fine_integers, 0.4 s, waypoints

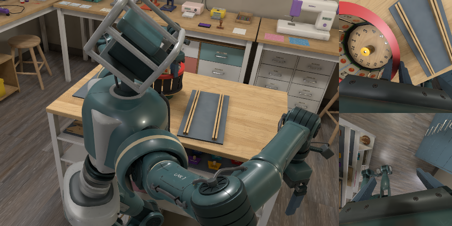R 342 -337 254, 0 0 -100, 0 -100 0, 110. L 343 494 167, 8 0 -100, 24 -97 2, 18. Base. Camera -115 -772 835, 28 78 -55, 95 -29 7
34245,-33684,25366,-31415,-1,-5,11000,34337,49413,16705,31072,3795,1303,1784,0,0,0

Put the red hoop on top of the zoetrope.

34260,-33687,25359,-31414,-1,-5,11000,34941,49595,16001,31795,3828,610,203,-16,11,0
